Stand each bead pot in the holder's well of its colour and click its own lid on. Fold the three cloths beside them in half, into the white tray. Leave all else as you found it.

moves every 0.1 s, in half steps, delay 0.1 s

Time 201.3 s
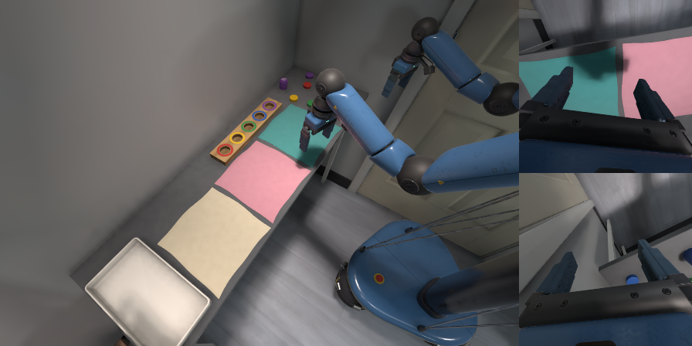C555 R633660460500600500418500443094e681623400 L545660392500600500418500443094e595625335

hold
B501501501
B503502502
B507504504
B511507507
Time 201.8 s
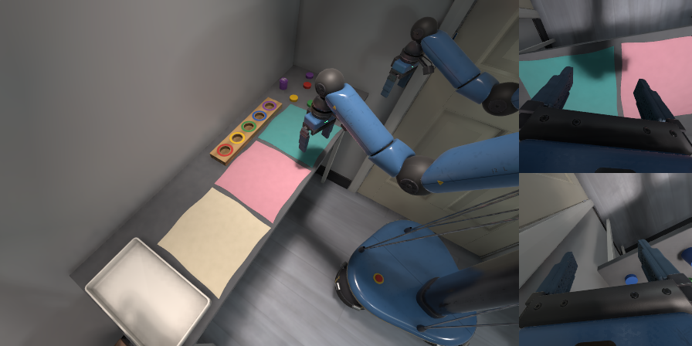C555 R631660460500600500418500442094e681623401 L544660392500600500418500442094e594625335

B515510509
B517512511
R497500500 L497502500 B520513513
B523515515
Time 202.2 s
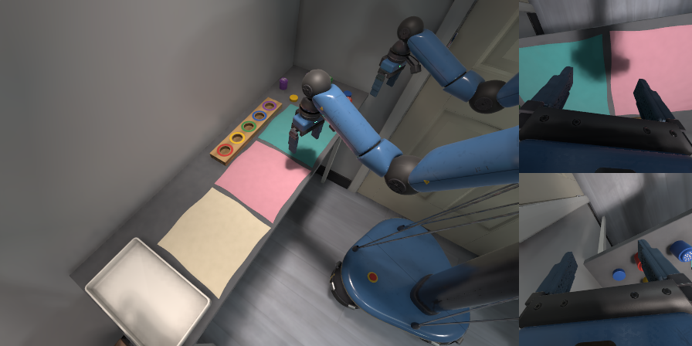C555 R619660462500600500420500440094e672623403 L534660391500600500420500440094e587625335

B525516516
B527518517
B529520519
B531521520
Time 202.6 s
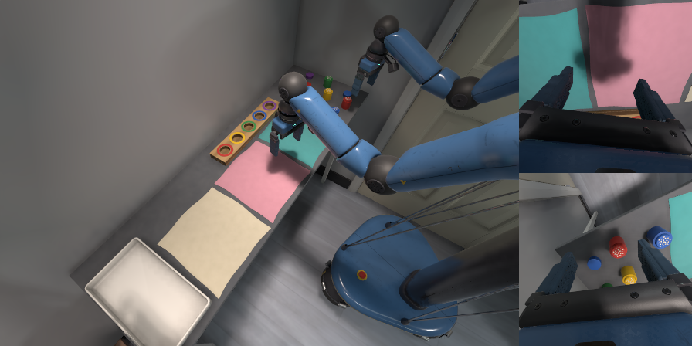C555 R599660463500600500423500436094e655623407 L517660388500600500423500436094e574625335

B533521521
B534522521
B534523522
B534523522
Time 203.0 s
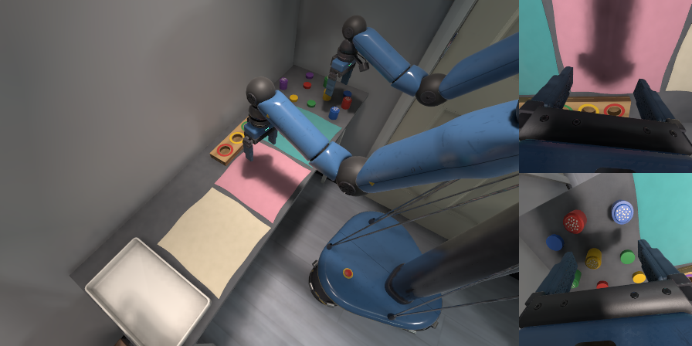C555 R573660464500600500428500431094e633623412 L496660384500600500428500431094e556625334

B534523522
B533523522
B533522522
B532521521
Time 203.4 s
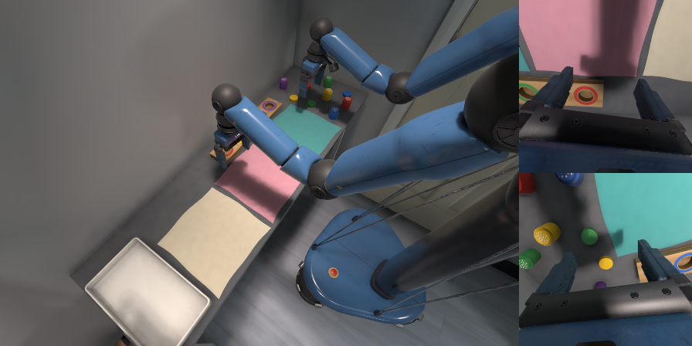C555 R546660463500600500433500426094e609623415 L475660377500600500433500426094e538625332

B531521519
B529520518
B527518517
B524516516
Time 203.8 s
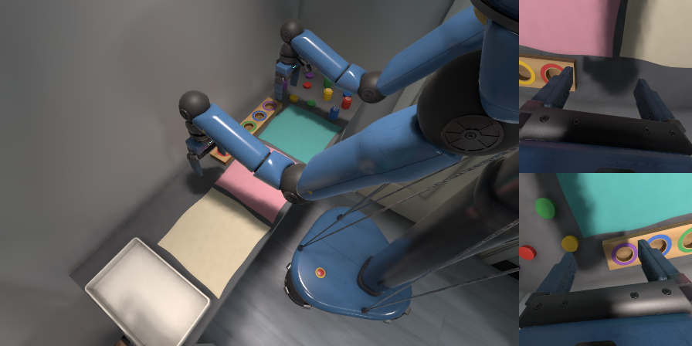C555 R522660460500600500437500422094e588623416 L456660371500600500437500422094e522625329

B522514515
B519512513
B516510510
B513509508
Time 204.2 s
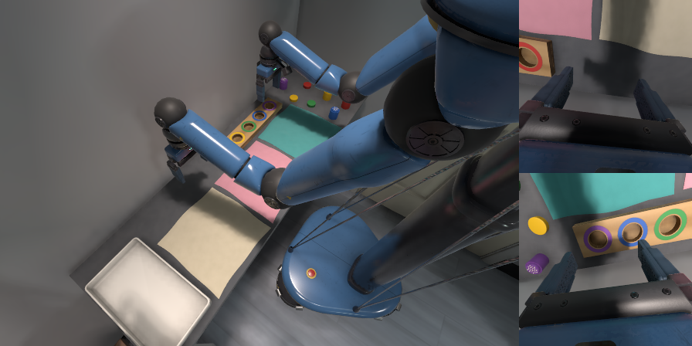C555 R506660457500600500441500420094e572623416 L444661365500600500441500420094e511625327

B510507506
B506504504
hold
hold
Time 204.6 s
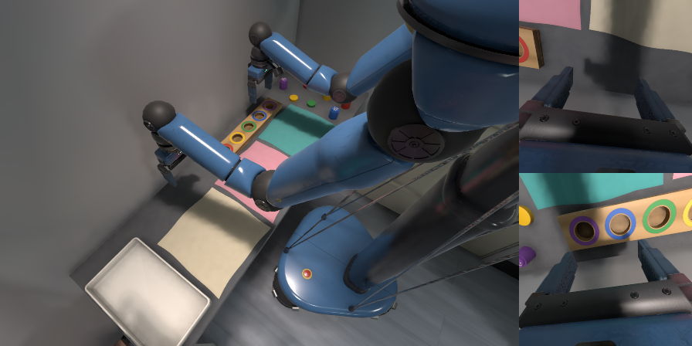C555 R499660456500600500442500419094e565623416 L438661363500600500442500419094e505625325

hold
hold
hold
hold
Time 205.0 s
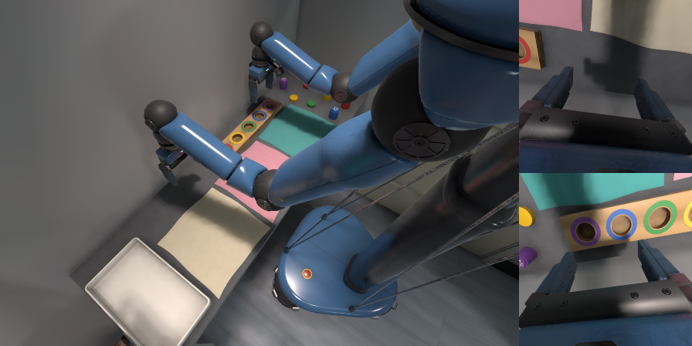C555 R500660456500600500442500419094e565623416 L439660363500600500442500419094e505625325

R500496500 L500498500
R500484500e500486500 L500484500e500486500
R501468501e500468500 L500468500e500468500
R501460499e500458500 L501460499e500458500
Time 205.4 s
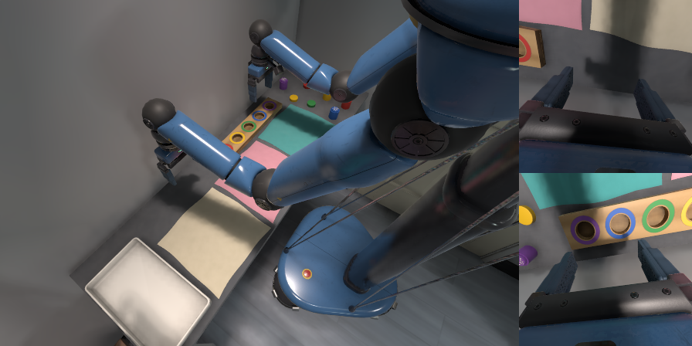C555 R499658456500600500442500419094e565622416 L439658363500600500442500419094e505624325

R501466499e501462499 L503464500e501462499
R501478499e500476500 L501476499e500476500
R500492500 L500492500
hold
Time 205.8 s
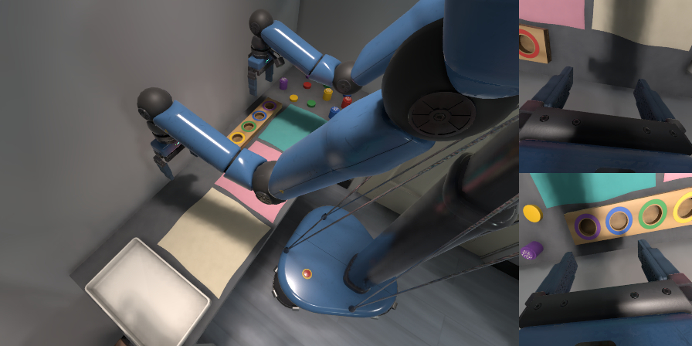C555 R500652456500600500442500419094e565614416 L439651363500600500442500419094e505616325

hold
hold
hold
R504500504 L503498491501498501500
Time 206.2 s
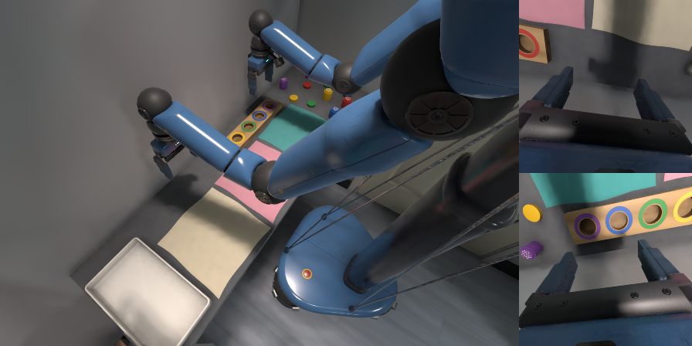C555 R500652456500600500442500419094e565614416 L439652363500600500442500419094e505617325

R507502510500500500497 L507498481500496503500
R513504521 L512500464501492504500
R519506529 L517500447503488506500
R526510542500500500495 L523498433503484508500
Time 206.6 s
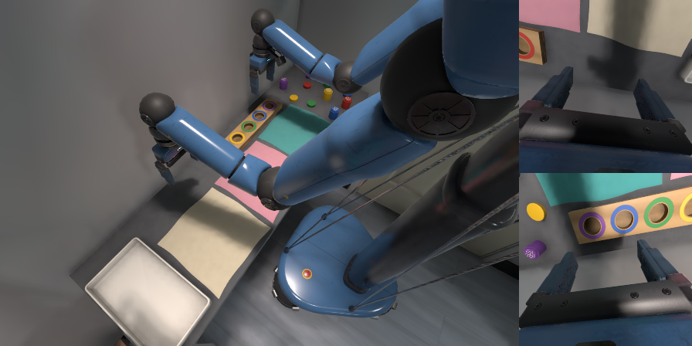C555 R502652460500600500442500419091e566614417 L441652357498600501446500416094e508618322

R532512550500500500492 L525496422502482510500
R535514556 L527496417502480510500
R536514560501500501496 L527496417503480511500
R536514560 L527498417503480511500
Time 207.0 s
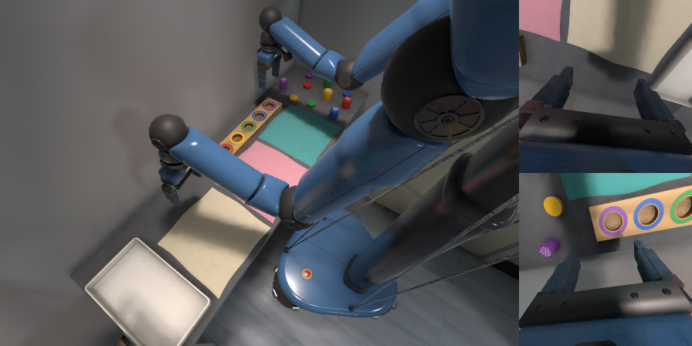C555 R509656471500600500442500419079e569614421 L446651340490599503458498409094e519624313

R536514560500500500495 L527498417502480510500
R536516560 L528496416502480510500
R536516560501500499496 L528496416503480511500
R536514560 L527498417503480511500
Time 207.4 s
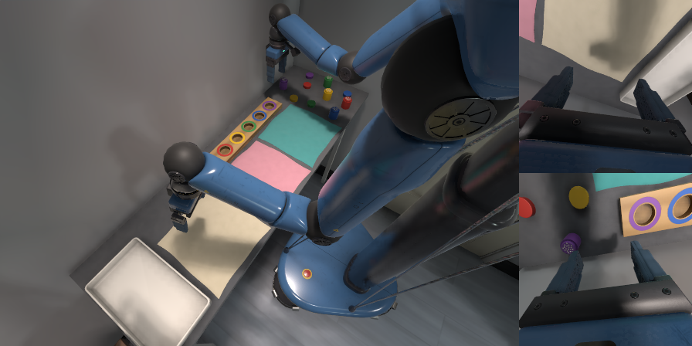C555 R517659484500600499442499419070e571613427 L452650322481598503473498404094e532627306

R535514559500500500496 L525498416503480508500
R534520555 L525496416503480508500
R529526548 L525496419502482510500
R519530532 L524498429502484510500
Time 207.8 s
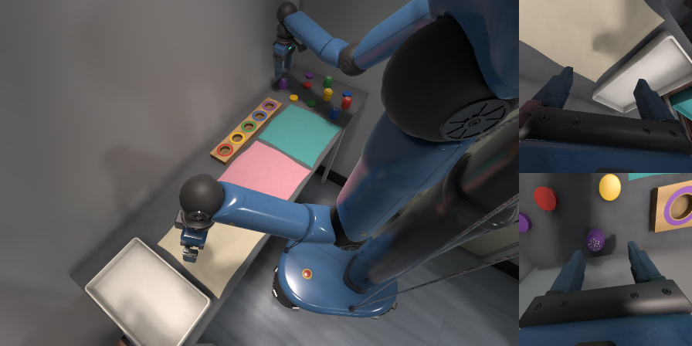C555 R524663497500600499442499419066e573610434 L458649303473596503488499401094e545628304

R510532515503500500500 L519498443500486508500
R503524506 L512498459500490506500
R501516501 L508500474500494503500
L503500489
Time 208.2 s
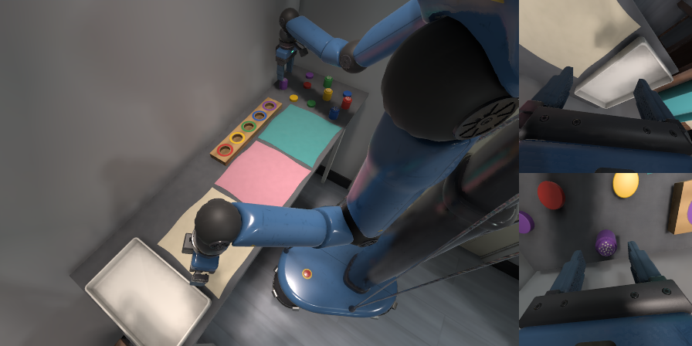C555 R527669501500600500442500418066e574609436 L462649292468595501497500400094e552627305

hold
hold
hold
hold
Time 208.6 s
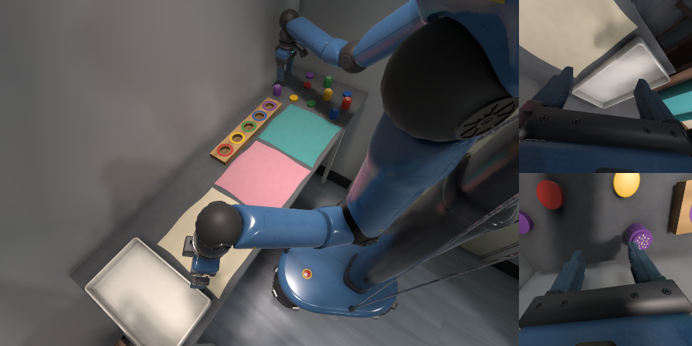C555 R527670501500600500442500419066e574609436 L462649291468595501498500400094e552627305

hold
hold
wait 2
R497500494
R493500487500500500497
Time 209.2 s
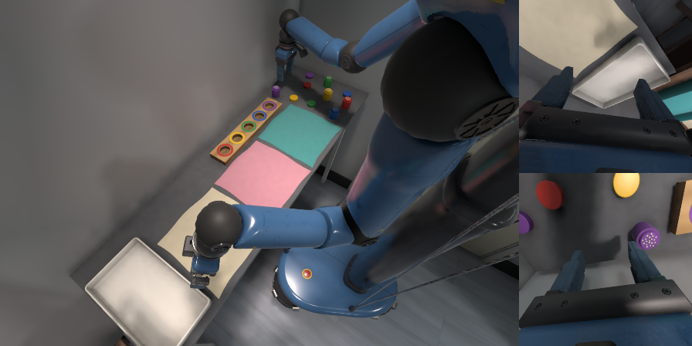C555 R527670501500600500442500419066e574609436 L462649291468595500498500400094e552627305

R485500475
R478500465
R474500458
R471500455500500500497
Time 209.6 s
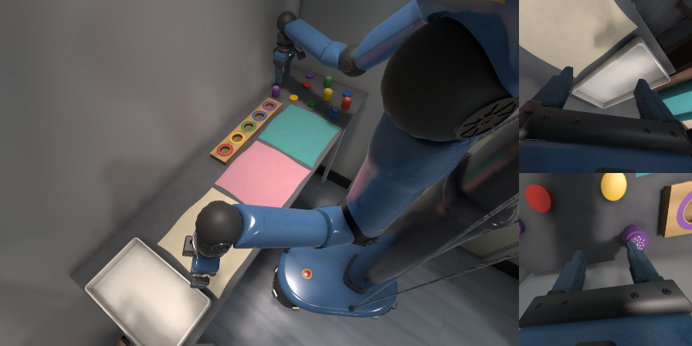C555 R523670496500600500442500419063e573611433 L462649291468595500498500400094e552627305

R472506459
R480512469
R488520483
R496526493
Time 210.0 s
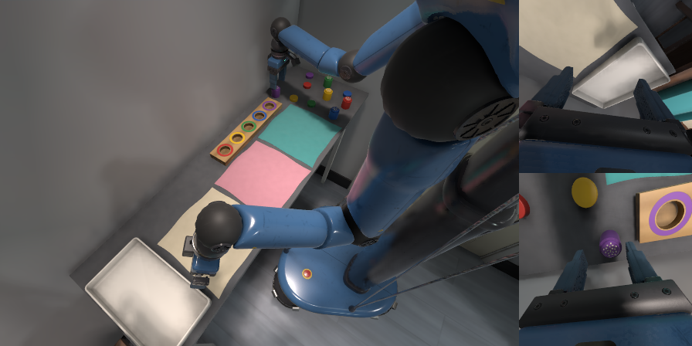C555 R518671487500600501442501419060e572613428 L462649291468595500498500400094e552627305

R499530499
R500530500
R500522500
R500514500
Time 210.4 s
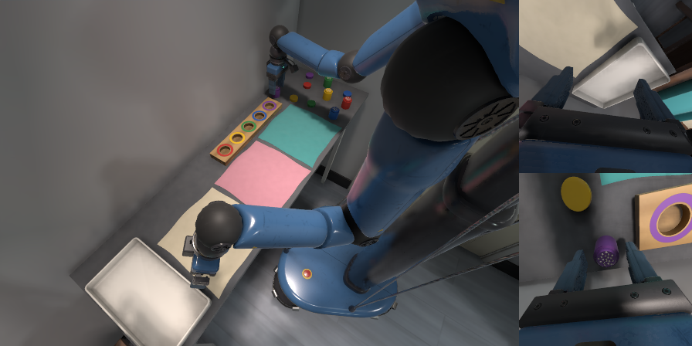C555 R517678486500600500442500419060e572613428 L462649291468595500498500400094e552627305

R500508500
R500502500
hold
hold
R500500500500500500471
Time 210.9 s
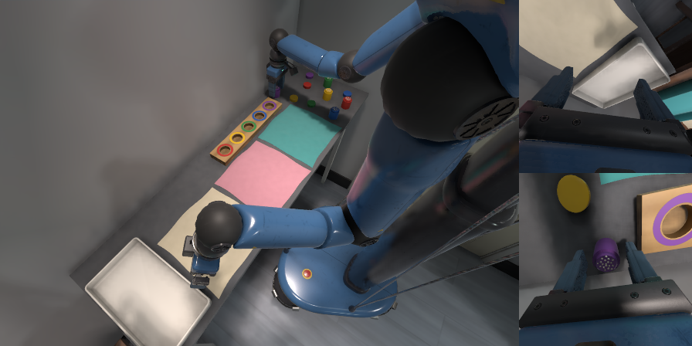C555 R517680486500600500442500419060e571612428 L462649291468595500498500400094e552627305

hold
hold
hold
hold
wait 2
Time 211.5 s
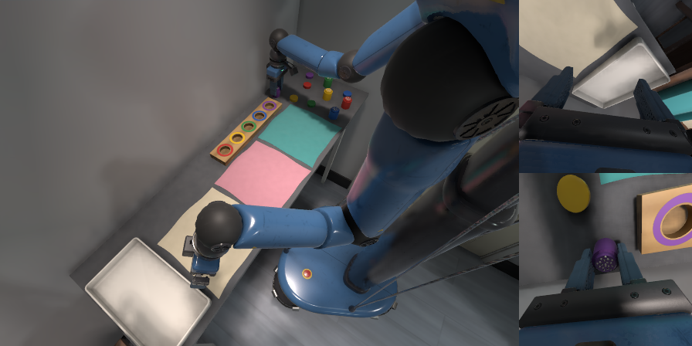C555 R517680486500600500442500419037e571612428 L462649291468595500498500400094e552627305

hold
R501498499500500500493
R501498499500500500504
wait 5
R500492500
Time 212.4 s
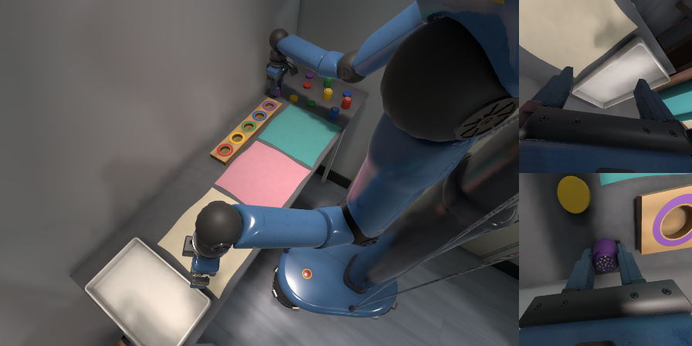C555 R517680486500600500442500419037e572613428 L462649291468595500498500400094e552627305

R500484500
R500470500
R500458497 L501500499
R496456487
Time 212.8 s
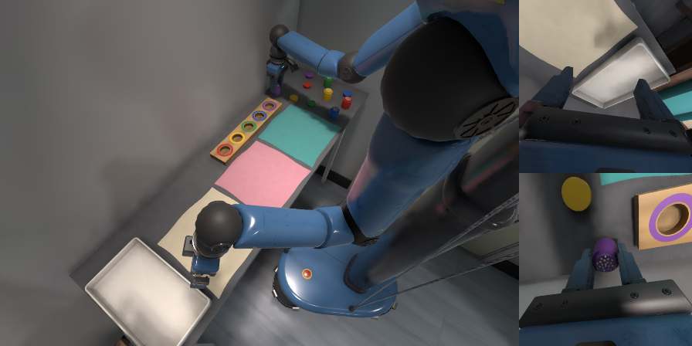C555 R517675486500600501442500419037e572613428 L462649291468595500498500400094e552627305

R491462472
R484478451
R478492434
R476498427
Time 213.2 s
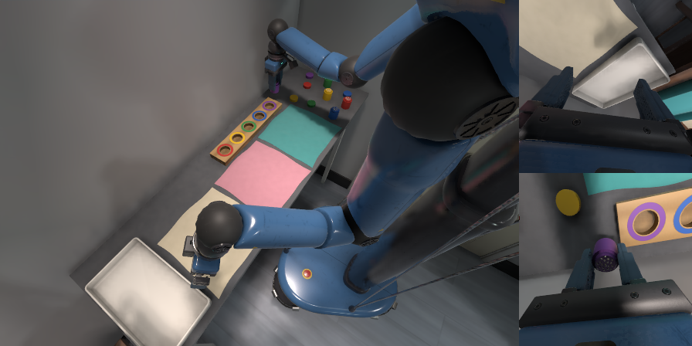C555 R514669478500600501442501419037e572615424 L462649291468595500498500400094e552627305

R477500431
R482506444
R485512458
R492516476
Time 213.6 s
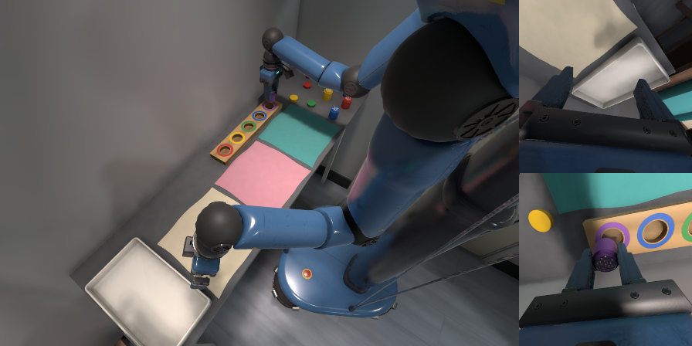C555 R510670464500600501442501419037e573618416 L462649291468595501498500400094e552627305

R497514492499500501500
hold
hold
hold
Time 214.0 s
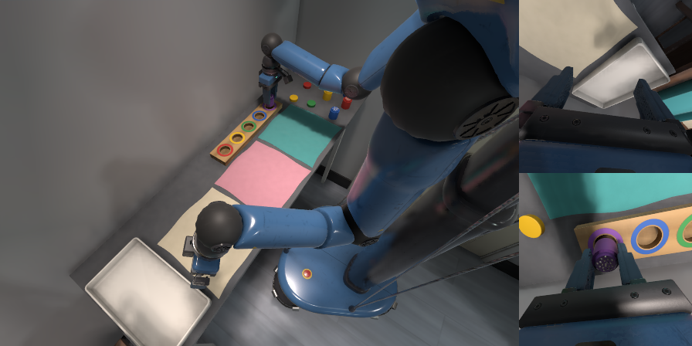C555 R509672462500600500442500419037e573618415 L462649291468595500498500400094e552627305

R500504500
R500510500
R500514500
R500514500
R500514500
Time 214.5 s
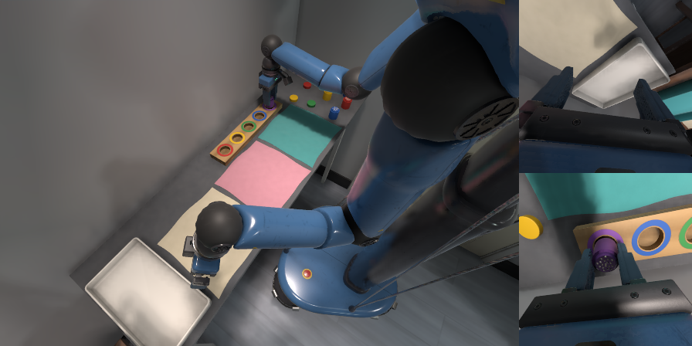C555 R509674462500600500442500419037e574618415 L462649291468595501498500400094e552627305

R500514500
R500512500
R500510500
R500506500
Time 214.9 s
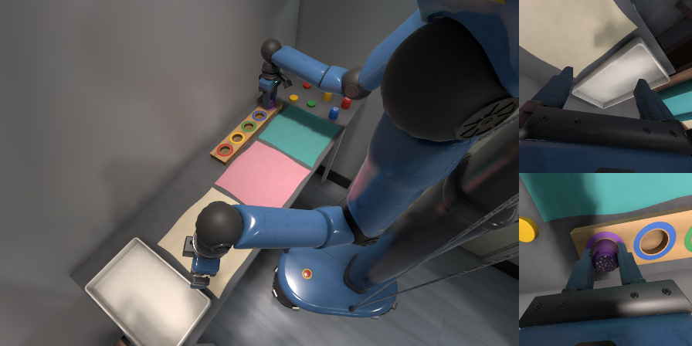C555 R509677462500600500442500419037e574618415 L462649291468595500498500400094e552627305

hold
hold
R500500500500500500521
hold
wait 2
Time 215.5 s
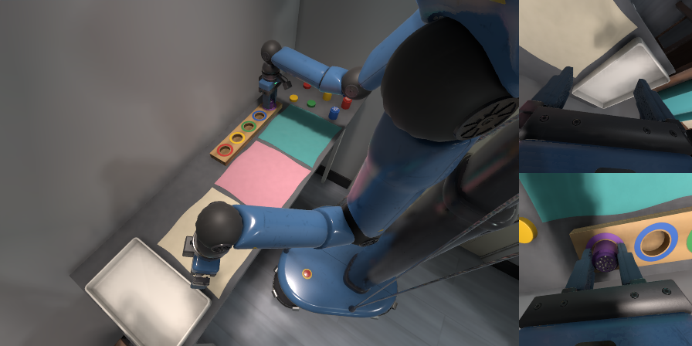C555 R509678462500600500442500419037e573618415 L462649291468595501498500400094e552627305

hold
hold
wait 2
R500492500
R500482500
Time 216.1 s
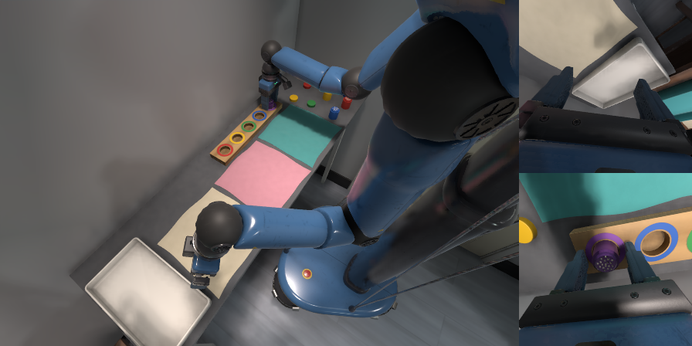C555 R509678462500600500442500419058e573618415 L462649291468595501498500400094e552627305

R500466500
R503456500
R516454498
R531460494
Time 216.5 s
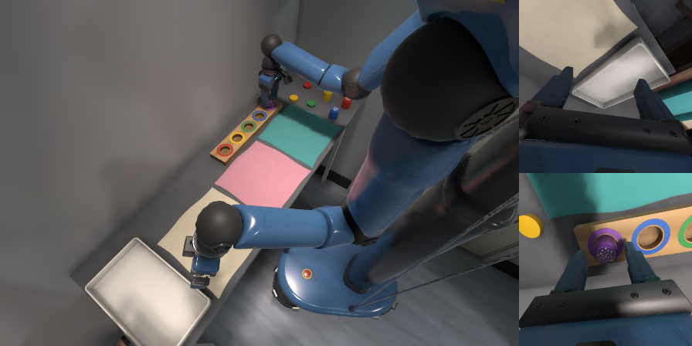C555 R509672462500600500442500419058e573618415 L462649291468595500498500400094e552627305

R556476490
R578492486
R587500484
R590500484
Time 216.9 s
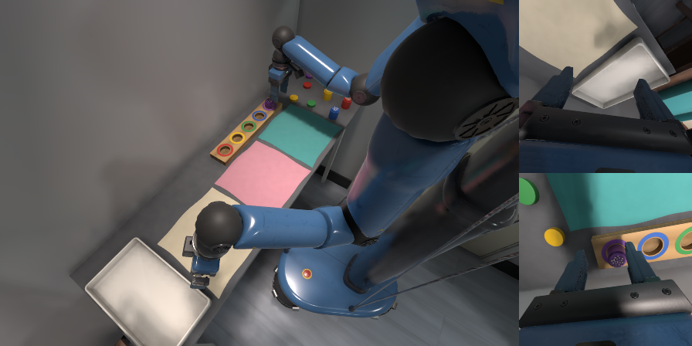C555 R520666460499600500442500419058e582622411 L462649291468595501498500400094e552627305

R590500484
R590502484
R590502484
R590500484
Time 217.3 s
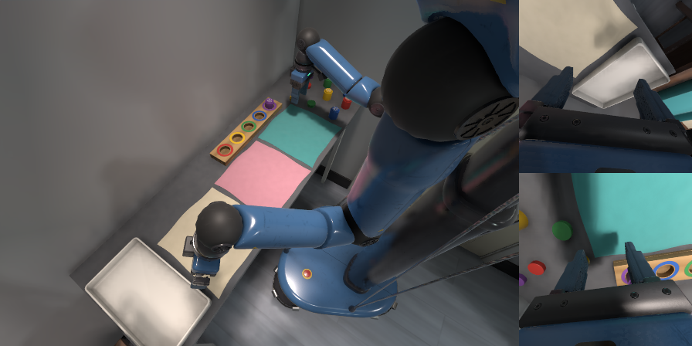C555 R540666457499600500442500419058e596627402 L462649291468595501498500400094e552627305

R590500484
R589500483
R587500484
R583502486
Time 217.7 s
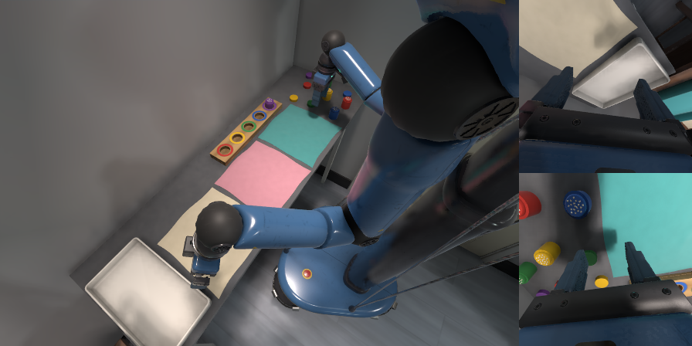C555 R560666453499600500442500419058e607628391 L462649291468595501498500400094e552627305

R566510489
R547516492
R524518495
R507518498
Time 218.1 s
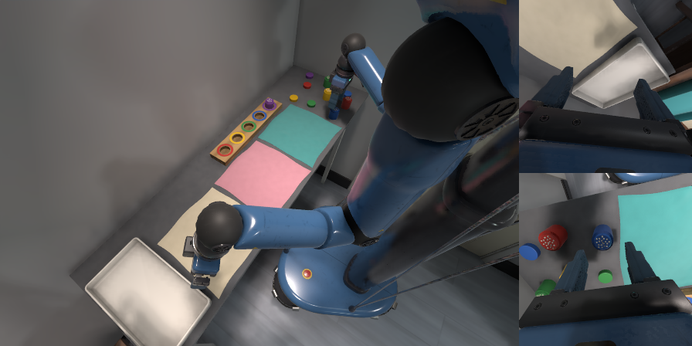C555 R575668450499600500442500419058e611627381 L462649291468595501498500400094e552627305

R501510501
hold
R500500500
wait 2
R500506500
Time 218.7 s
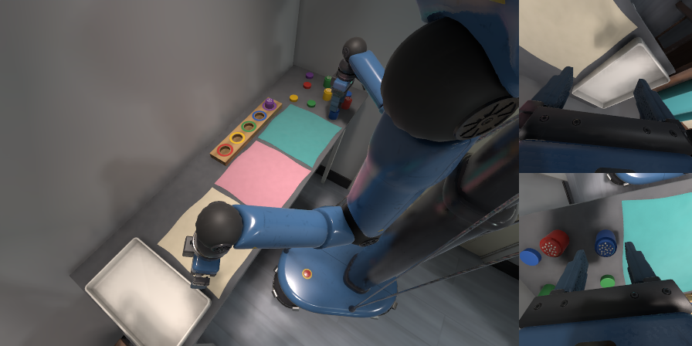C555 R576670450500600500442500419058e612627380 L462649291468595501498500400094e552627305

R500512500
R500520500
R500528500
R499530499
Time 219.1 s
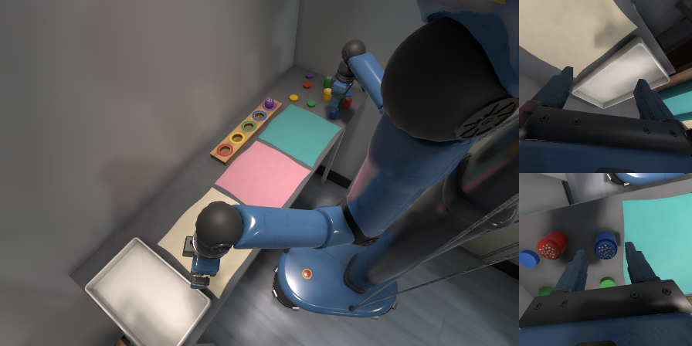C555 R576673450500600500442500419058e612627380 L462649291468595501498500400094e552627305

R499528499
R500522500
R500516500
R500508500
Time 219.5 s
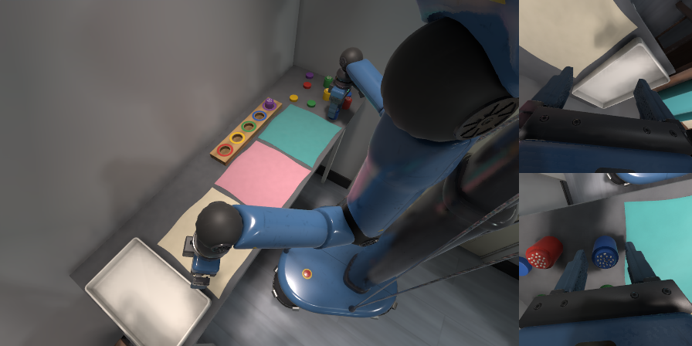C555 R576679450500600500442500419058e612627379 L462649291468595501498500400094e552627305

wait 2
R500498500500500500473
hold
R500500500
hold
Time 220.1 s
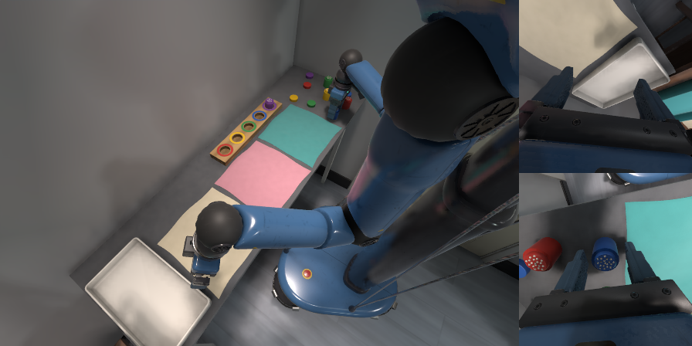C555 R576680450500600500442500419058e612627379 L462649291468595501498500400094e552627305

hold
hold
hold
hold
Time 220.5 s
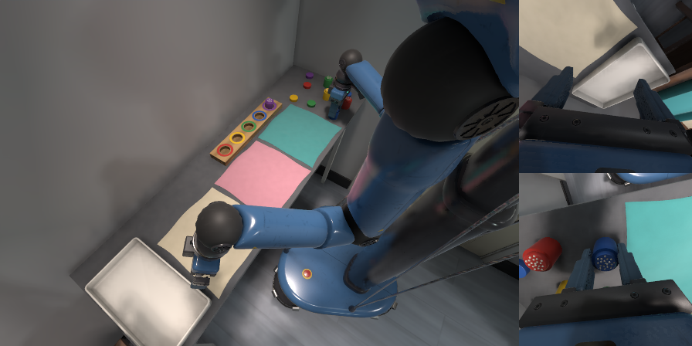C555 R576680450500600500442500419037e612627379 L462649291468595501498500400094e552627305

R500500500500500500493
R500500500500500500504
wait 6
R500490500
R500480500
R500464500
R497452500
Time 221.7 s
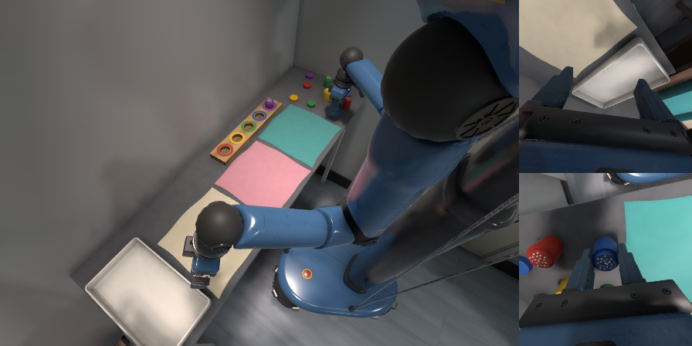C555 R576677450500600500442500419037e612627379 L462649291468595500498500400094e552627305

R480454500
R460464498
R436478497
R419492497
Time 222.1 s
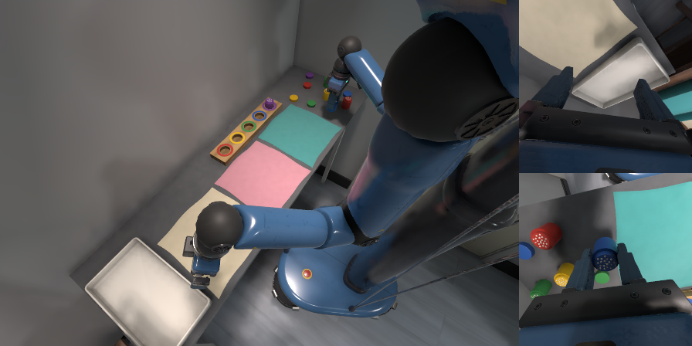C555 R570668450500600500442500419037e611627382 L462649291468595501498500400094e552627305

R412500499
R411500497
R412500496
R412500496
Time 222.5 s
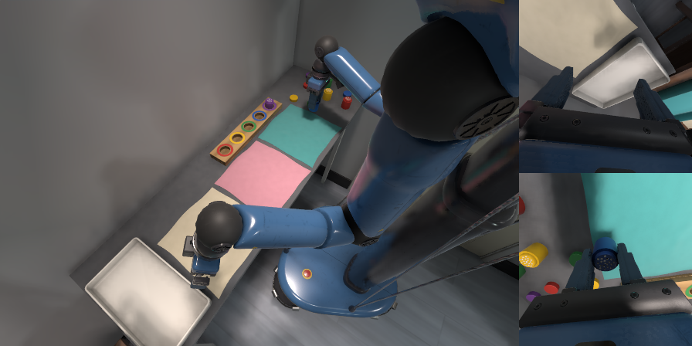C555 R551668449500600500442500419037e605628392 L462649291468595500498500400094e552627305

R414498497
R414498497
R412500496
R412498496
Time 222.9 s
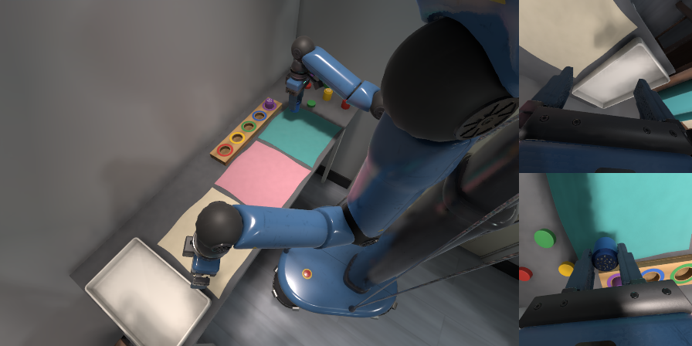C555 R531668448500600500442500419037e595627400 L462649291468595500498500400094e552627305

R414498497
R414498497
R415498496
R419500497
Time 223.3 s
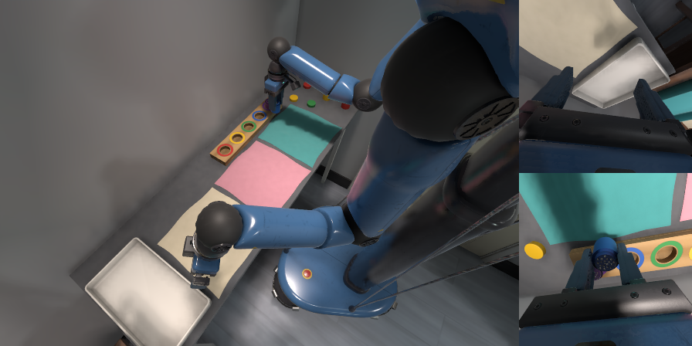C555 R512668448500600500442500419037e581623406 L462649291468595500498500400094e552627305

R433506497
R450512497
R473516499
R492516500
